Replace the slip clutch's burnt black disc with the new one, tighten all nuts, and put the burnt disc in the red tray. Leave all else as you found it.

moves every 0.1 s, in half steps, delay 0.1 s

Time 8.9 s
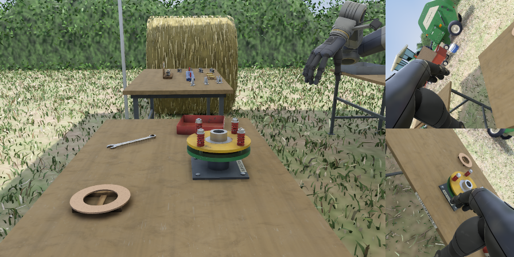C515 R609532521500600500415500448096t515488623i521606624m504606625r487607622l472604602e660515600 L611493399468587464592538510096t515512623i521394624m504394625r487393622l472396602e691510383

L572570464512500483500e587510460
L573568472512500483500e587510469
L573566480515498484500e586506475
L573562488517498484500e580508483
L571558495517500486500e574510492
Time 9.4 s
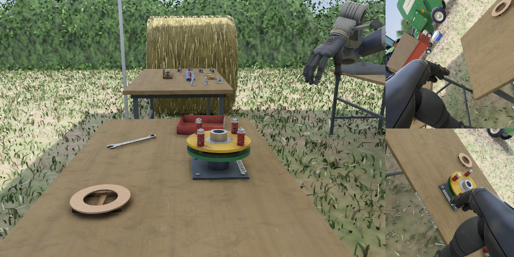C515 R609532521500600500415500448096t515488623i521606624m504606625r487607622l472604602e660514600 L631513391482595475596522515096t515512623i521394624m504394625r487393622l472396602e717513372

L566552500515500486500e571508495
L563546503516498488500e565506498
L557542507516498488500e558506500
L552534510516498490500e550504504
L546528511515498492500e545504506
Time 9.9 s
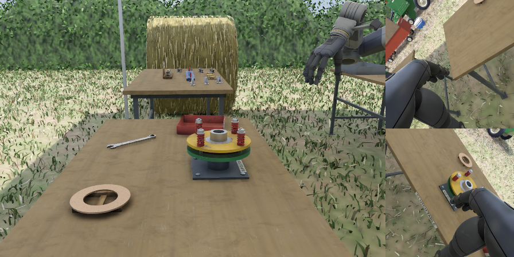C515 R609532521500600500415500448096t515488623i521606624m504606625r487607622l472604602e660515600 L648527392494599489598508518096t515512623i521394624m504394625r487393622l472396602e737516371

L540524511513498493500e538502505
L533520510511498493500e530502505
L525514510507498496500e522502505
L518508508505500497500e513502503
L511504503e506498501
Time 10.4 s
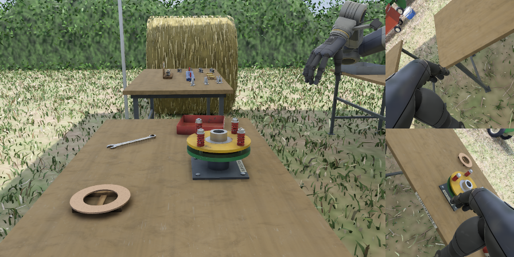C515 R609532521500600500415500448096t515488623i521606624m504606625r487607622l472604602e660514600 L657532395499600499598501520096t515512623i521394624m504394625r487393622l472396602e747517373

hold
hold
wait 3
L504498501
hold
hold
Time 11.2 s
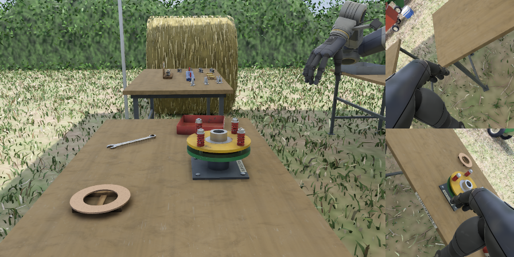C515 R609532521500600500415500448096t515488623i521606624m504606625r487607622l472604602e660515600 L658533395500600500598500520096t515512623i521394624m504394625r487393622l472396602e748517373

hold
B501499500
B504496501
B508491503
B512485505
B517479507
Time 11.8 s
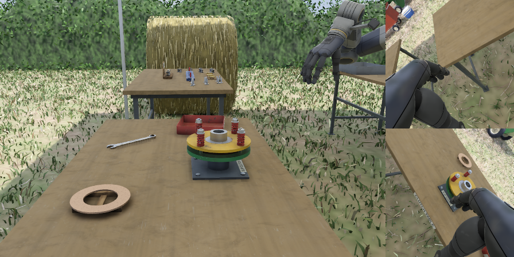C515 R607532521499600500415500447096t515488623i521606624m504606625r487607622l472604602e657515601 L657533396500600500598500520096t515512623i521394624m504394625r487393622l472396602e747517374

B522474509
B526470510
B529467511
B532463513
B535459514
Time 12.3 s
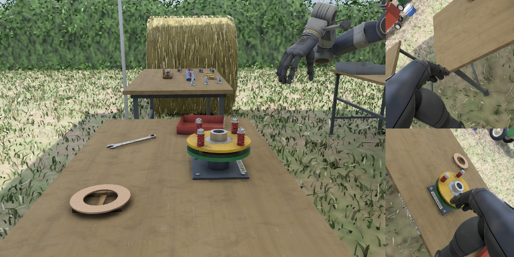C515 R587532526500600500417500444096t515488623i521606624m504606625r487607622l472604602e636515607 L641533403500600500597500524096t515512623i521394624m504394625r487393622l472396602e734517383

B538456515
B541453516
B543451517
B544449517
B545448518
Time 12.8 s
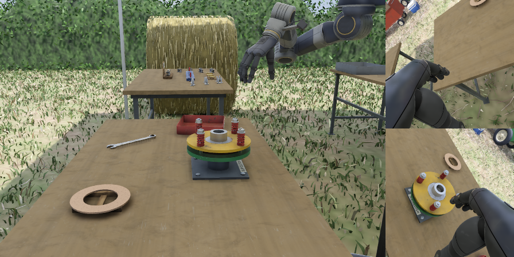C515 R554532533500600500421500439096t515488623i521606624m504606625r487607622l472604602e600515616 L617533413500600500595500530096t515512623i521394624m504394625r487393622l472396602e711517399

B546447518
B546446518
B546447518
B545448518
B544449517
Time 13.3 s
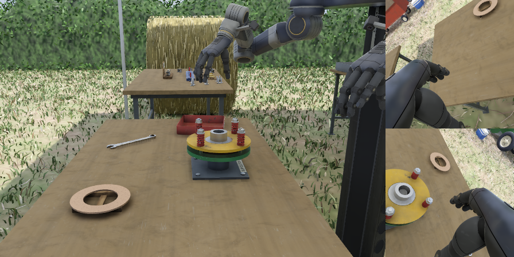C515 R517532538500600500425500434096t515488623i521606624m504606625r487607622l472604602e557515624 L588533423500600500593500537096t515512623i521394624m504394625r487393622l472396602e683517415

B543451517
B541453516
B538456515
B535459514
B533462513
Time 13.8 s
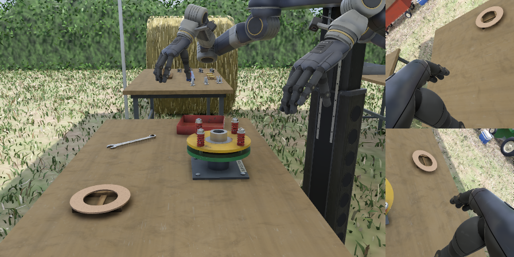C515 R484532540500600500429500429096t515488623i521606624m504606625r487607622l472604602e518515629 L561533430500600500591500542096t515512623i521394624m504394625r487393622l472396602e657517428

B529466511
B525471510
B521475508
B517480507
B513485505
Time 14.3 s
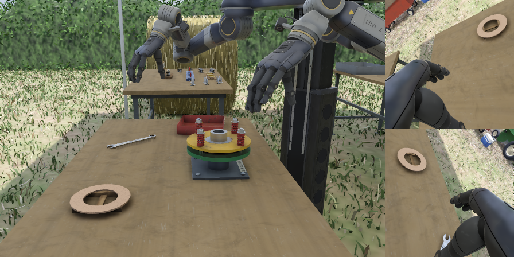C515 R463532540500600500432500426096t515488623i521606624m504606625r487607622l472604602e492515630 L544533433500600500589500546096t515512623i521394624m504394625r487393622l472396602e639517436

B508490503
B504495502
hold
hold
hold
